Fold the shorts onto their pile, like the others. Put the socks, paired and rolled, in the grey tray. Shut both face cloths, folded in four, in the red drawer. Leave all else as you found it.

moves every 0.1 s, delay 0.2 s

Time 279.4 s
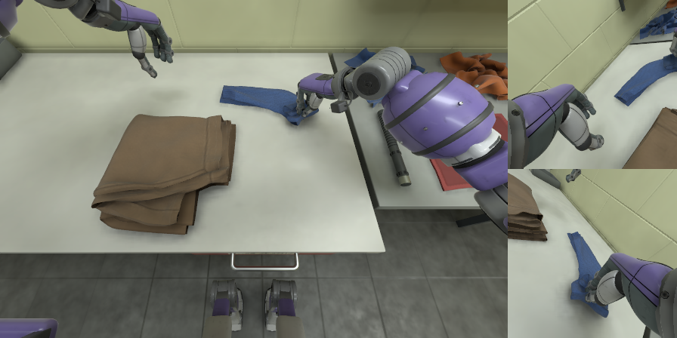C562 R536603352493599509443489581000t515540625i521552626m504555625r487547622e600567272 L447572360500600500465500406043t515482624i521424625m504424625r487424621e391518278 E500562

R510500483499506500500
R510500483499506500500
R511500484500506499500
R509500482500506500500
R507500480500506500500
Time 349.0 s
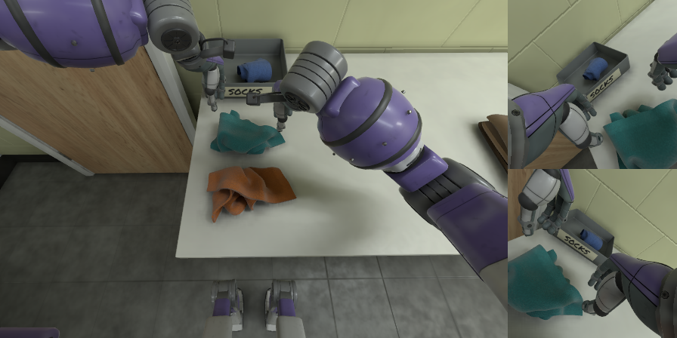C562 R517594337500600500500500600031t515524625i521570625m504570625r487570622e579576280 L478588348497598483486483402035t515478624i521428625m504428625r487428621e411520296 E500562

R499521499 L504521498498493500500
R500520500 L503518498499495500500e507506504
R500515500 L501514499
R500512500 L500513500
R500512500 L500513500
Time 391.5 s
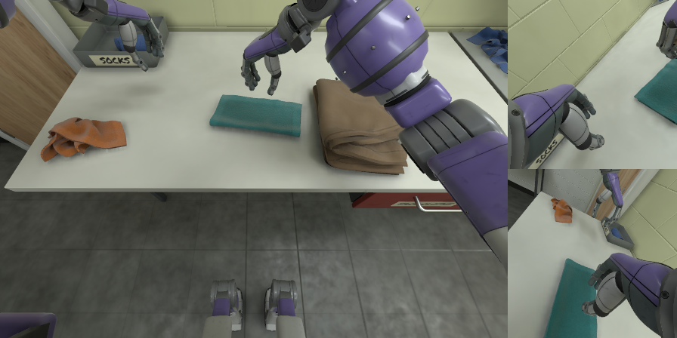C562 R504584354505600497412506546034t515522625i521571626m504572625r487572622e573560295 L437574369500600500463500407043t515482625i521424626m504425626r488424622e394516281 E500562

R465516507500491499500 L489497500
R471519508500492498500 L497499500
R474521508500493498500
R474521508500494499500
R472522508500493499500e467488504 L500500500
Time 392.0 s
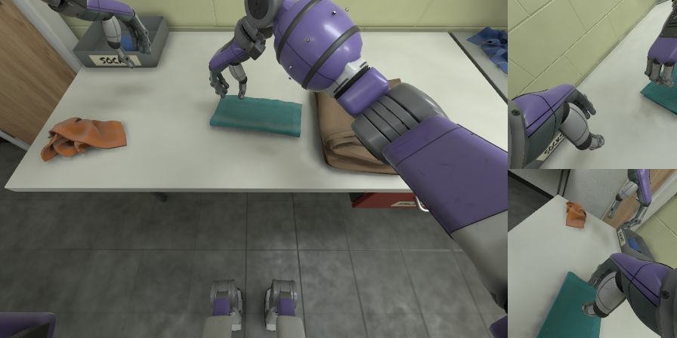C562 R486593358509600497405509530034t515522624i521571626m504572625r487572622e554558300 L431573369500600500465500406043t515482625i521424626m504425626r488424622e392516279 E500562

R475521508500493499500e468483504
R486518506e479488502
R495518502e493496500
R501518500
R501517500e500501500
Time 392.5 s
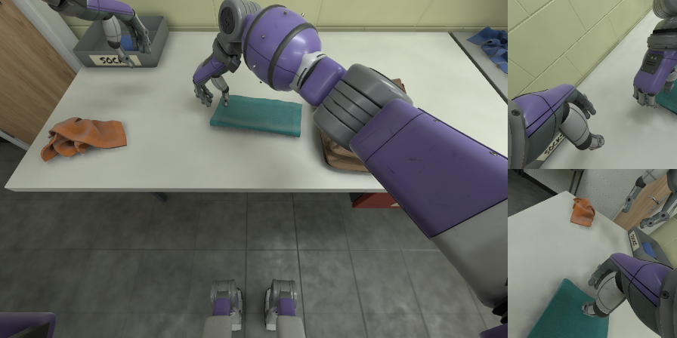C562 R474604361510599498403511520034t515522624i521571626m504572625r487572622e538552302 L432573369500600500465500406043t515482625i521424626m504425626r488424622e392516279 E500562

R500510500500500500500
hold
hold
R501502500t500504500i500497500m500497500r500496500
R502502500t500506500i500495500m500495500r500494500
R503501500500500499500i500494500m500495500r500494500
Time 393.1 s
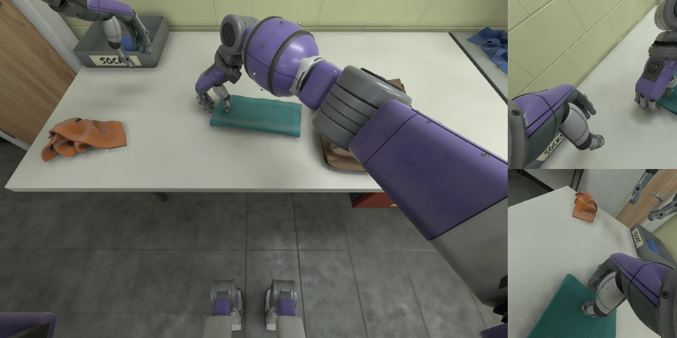C562 R474609361510599498403511520035t515522624i521571625m504572625r487572622e537552302 L432573369500600500465500406043t515482625i521424626m504425626r488424622e392516279 E500562

R503501499t500506500i500494500m500495500r500494500e504497503
R503501499500500499500t500505500i500494500m500495500r500494500e505495503
R503501499t500505500i500494500m500495500r500494500e505496503
R502501500t500505500i500494500m500495500r500494500e504498501
R503502500499500499500t500506500i500493500m500495500r500494500e502497500
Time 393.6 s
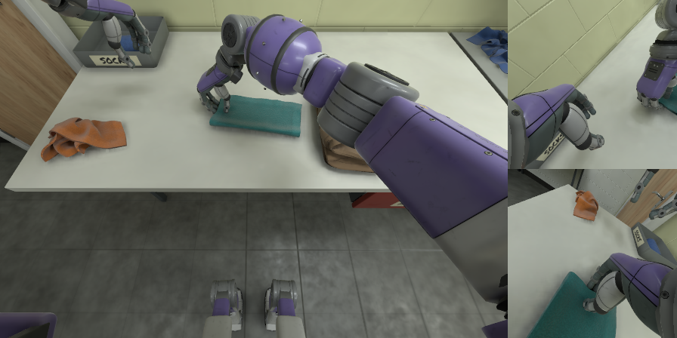C562 R476609361512599498403512520020t515528625i521563626m504564625r487562622e539550303 L432573369500600500465500406043t515482625i521424626m504425626r488424622e392516279 E500562

R503502500t500507499i500492499m500494499r500494500
R503502500500500499500t500507499i500492499m500494499r500494499
R502501499t500507499i500492499m500494500r500494499
R502501499r500494500
R502502500t500501500i500493499m500495500r501495500
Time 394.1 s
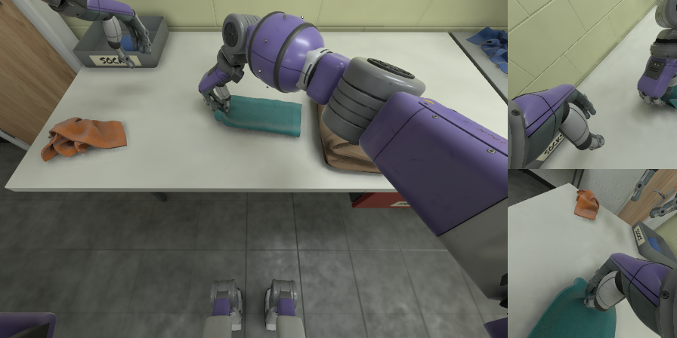C562 R477609361513599497403514520007t515533625i521555626m504556625r487553622e540549303 L432573369500600500465500406043t515482625i521424626m504425626r488424622e392516279 E500562

Ri500493498m500493499
Rm500493499
Rt501511497i499494498m500497498r500499500
Rt503527490i498486494m501493495
Rt506540481i497478489m501489493
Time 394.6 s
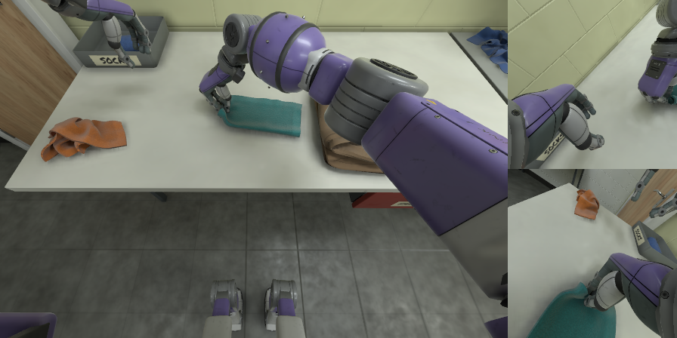C562 R477609361513599498403513520004t514532625i522550626m504551627r488548622e541549303 L432573369500600500465500406043t515482625i521424626m504425626r488424622e392516279 E500562

Rt506543478i497475487m501487493
R498497500500500501500
R497490500500500504500
R496485501501500506500t506540478i497474486m504486492
R496484501501500506500
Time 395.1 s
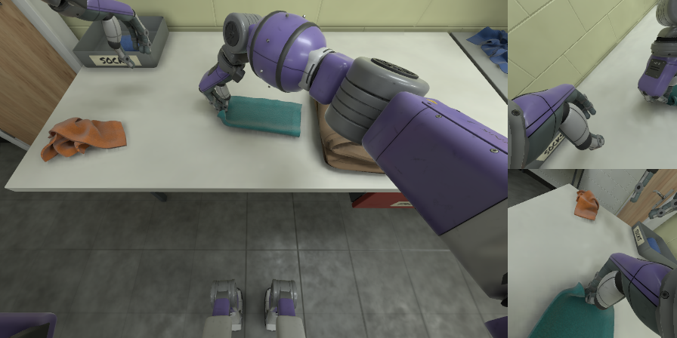C562 R477608361512599498403513520000t515539624i521550625m501552626r488547622e541549303 L432573369500600500465500406043t515482625i521424626m504425626r488424622e392516279 E500562

R497488501501500504500m503486492
hold
R500499500
hold
hold
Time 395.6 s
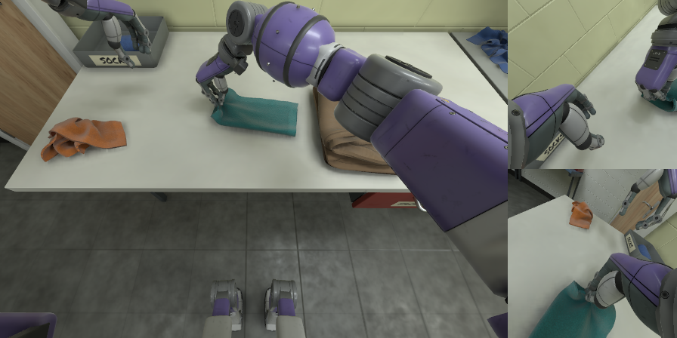C562 R476602361505600499402505520000t516540624i522550626m506552627r488547622e545549304 L432573369500600500465500406043t515482625i521424626m504425626r488424622e392516279 E500562

R497508498500500499500
R495515497499500498500t505537480i496475487
R496512497t502524488i498487494m498494495r499508501
Rt500496499i499509500m498513499r499521502
R501500499t499476501i500526500m498522500r499529501
R502499499t500472501i499527499m499525499r500521499
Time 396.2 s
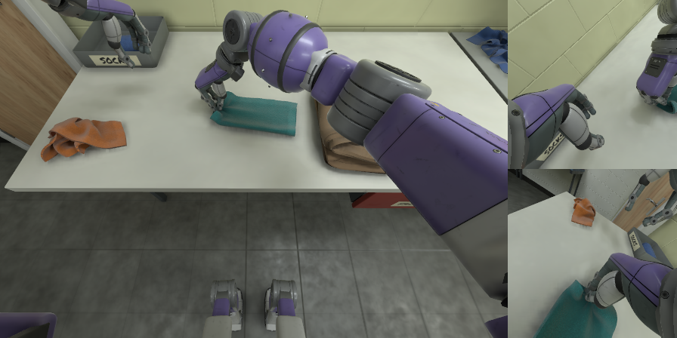C562 R474606360507600498402507520000t516540624i522550626m506553627r487548622e542550303 L432573369500600500465500406043t515482625i521424626m504425626r488424622e392516279 E500562

Rt500476501i499522499m500516499r501509498
R501500499t500491500i499508499m500507499r501506499
R501500499t500499500
R502500500
R502499500
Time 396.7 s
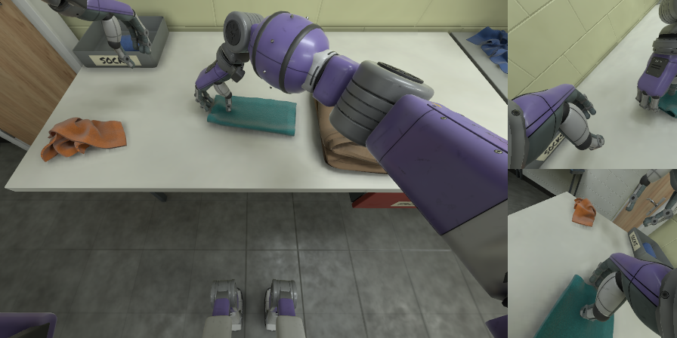C562 R475606360507600498402507520051t515513624i521580625m504579625r487576622e543550303 L432573369500600500465500406043t515482625i521424626m504425626r488424622e392516279 E500562

hold
R501500499
R501500499
R501500499
hold
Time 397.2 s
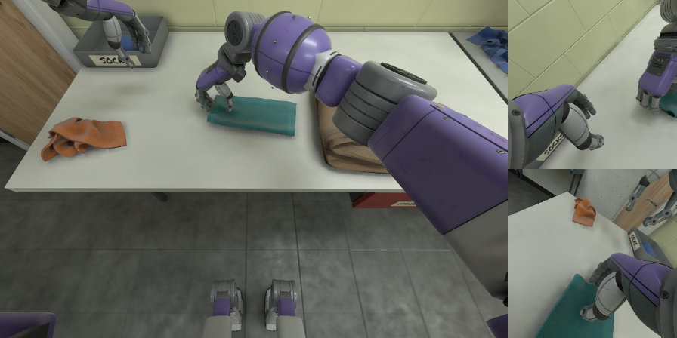C562 R475606359507600498402507520050t515515624i521579625m504579625r488579622e545550303 L432573369500600500465500406043t515482625i521424626m504425626r488424622e392516279 E500562

R501503500
R501506500
R500508500
R500508500500500499500
hold
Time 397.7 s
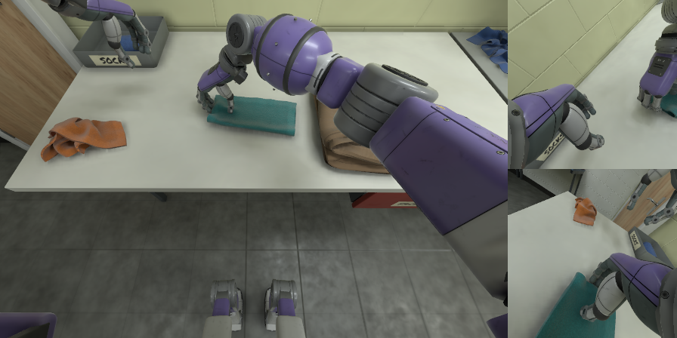C562 R476607359507600498402507520050t515515624i521579625m504579625r488579622e545551303 L432573369500600500465500406043t515482625i521424626m504425626r488424622e392516279 E500562

hold
hold
R502502499t500506500i500496500m500496500r500495500
R503502499
R503502499i500495500m500496500r500495500
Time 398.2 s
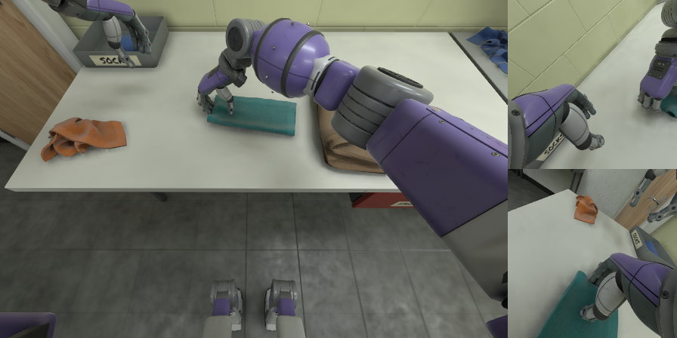C562 R476609359508600498402508520050t515514624i521579625m504579625r488579622e544552303 L432573369500600500465500406043t515482625i521424626m504425626r488424622e392516279 E500562

R503502499t500505500i500496501m500496501r500494500
R503502499500500499500i500496501m500496501r500494500
R503502500t500504500i500495500m500496500r500494500
R503502500t500505500i500493500m500495500r500494500
R503502499i500493500m500495500r500494500
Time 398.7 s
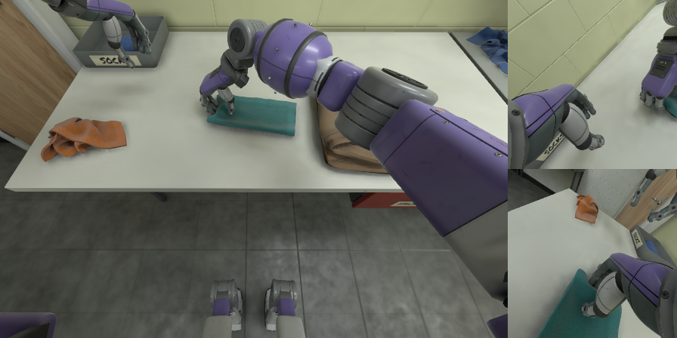C562 R477609359509600499402509520037t515521625i521573626m504572625r488570622e546552303 L432573369500600500465500406043t515482625i521424626m504425626r488424622e392516279 E500562

R503502499t500505500i500494500m500495500r500494500
R503502499t500505500i500493500m500495500r500494500
R503502500499500499500t500505500i500493500m500495500r500494500
R503502500t500506500i500493500m500495500r500494500
R502502499t500506500i500492499m500495500r500494499
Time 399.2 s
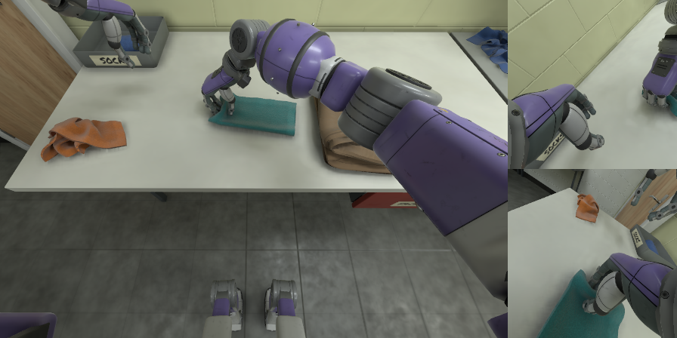C562 R479609359509600498402509520022t515526625i521563626m504564625r488561622e547552303 L432573369500600500465500406043t515482625i521424626m504425626r488424622e392516279 E500562

R503502499t500506499i500492499m500495500r500494499
R503502499t500507499i500492499m500495500r500494500
R503502499t500508499i500493499m500495500r500495500
R503503499t500503500i500492499m500494500r500495500
R504503499500500499500t500502499i500496499m500494499r500495500
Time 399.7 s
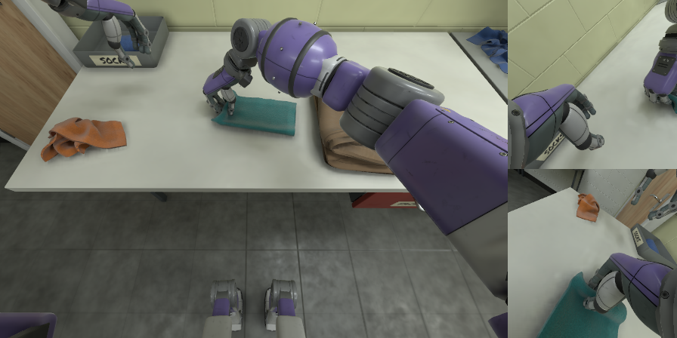C562 R480609358510600498403510520012t515530625i521556627m504558626r487552622e548552303 L432573369500600500465500406043t515482625i521424626m504425626r488424622e392516279 E500562

Rm500493499r500497500
Rm500493499
Rm500493499
Rt501513497i499493497m500497498
Rt503529491i498484494m501494496
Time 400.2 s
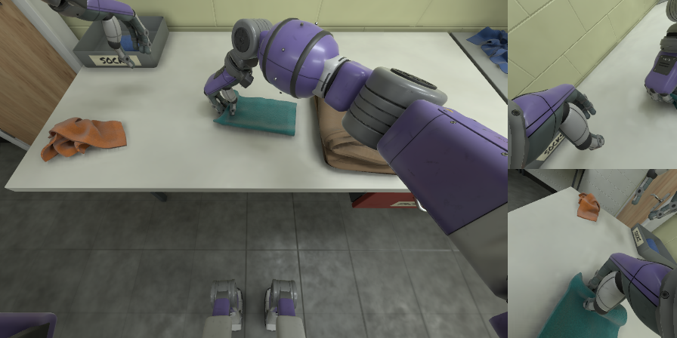C562 R480609358510599498403510520010t514527625i521554626m504551626r487547622e549552303 L432573369500600500465500406043t515482625i521424626m504425626r488424622e392516279 E500562

Rt505542482i498476489m501490493
R501502500t506544479i498475488m501488493
R500497500500500501500i499475487m502487493
R498488501500500502500t507543478i498474487m504487493
R497482501500500503500t506543478m504486493
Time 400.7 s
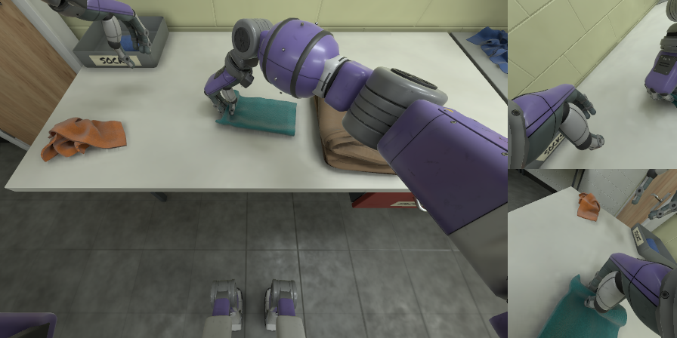C562 R481609358510599498403511520004t514531625i521551626m501551625r487548622e549552303 L432573369500600500465500406043t515482625i521424626m504425626r488424622e392516279 E500562

R496480501501500504500t506543478i497474486
R498486500t507544478m504486493e506493502
R499493500
Rm503485492
R500501500499500501500t506544478
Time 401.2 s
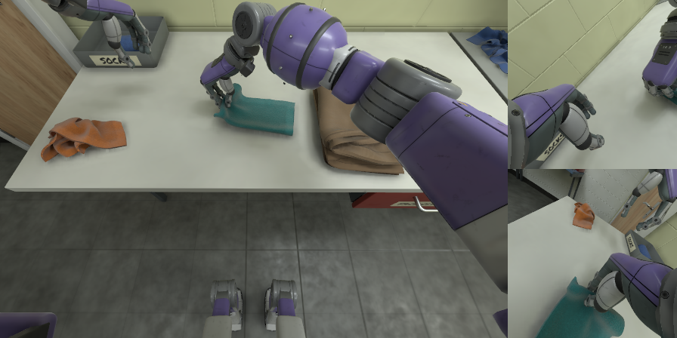C562 R479601358506600499402506520004t514532625i521550626m503551626r487548622e551550303 L432573369500600500465500406043t515482625i521424626m504425626r488424622e392516279 E500562

R500500500
R500500500500500500500
R501499500
R509492502501499503500i496473486m504484492
R517485504501499506500
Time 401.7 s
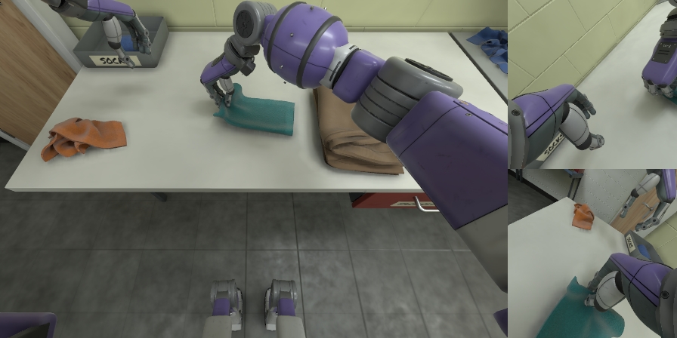C562 R479601358505600499402505520003t514532625i521551626m502551626r487548622e551549304 L432573369500600500465500406043t515482625i521424626m504425626r488424622e392516279 E500562

R521482504501499507500
R521482504501499507500t506545477
R520488501501499506500
R519493498501499505500
R519495497501500505500
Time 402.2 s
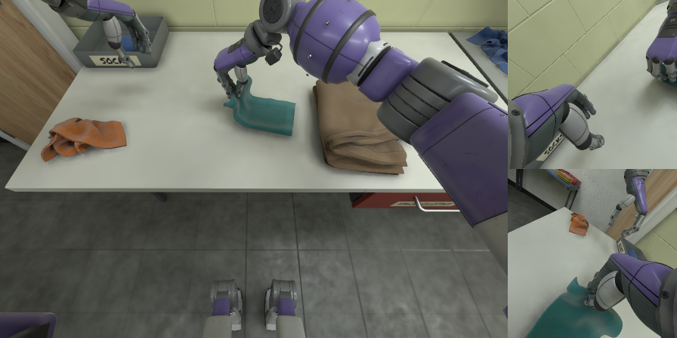C562 R488593360495600501402494519003t514532625i522550625m502550627r487548622e561550303 L432573369500600500465500406043t515482625i521424626m504425626r488424622e392516279 E500562

R519496497500500505500
R519496496500500506500
R519497496501500506500i496474486
R519501496501500505500
R519505497501500505500e518506490
